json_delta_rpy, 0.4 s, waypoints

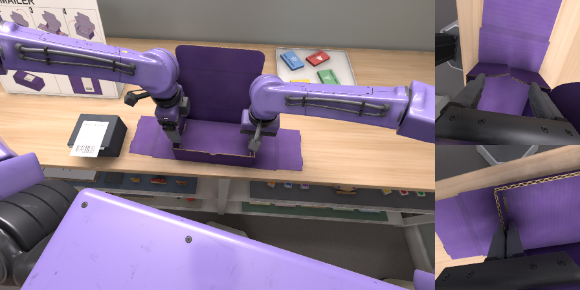R 430 -3 897, 1 0 -100, -18 98 0, 7. L 390 218 942, 1 -5 -100, 99 17 0, 81. Base. Head 17 63. Camera 108 17 1460, 44 13 -89, 29 -96 0

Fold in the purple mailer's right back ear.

{"right": {"position": {"x": 2.6, "y": 0.5, "z": -0.9}, "rotation": {"roll": -0.1, "pitch": 0.2, "yaw": 0.0}, "grip": 0.01}, "left": {"position": {"x": 1.3, "y": 1.7, "z": -8.2}, "rotation": {"roll": 0.0, "pitch": 0.3, "yaw": 0.3}, "grip": 0.60}, "base": {"forward": -0.4, "left": 0.0, "turn_left": 0.0}}
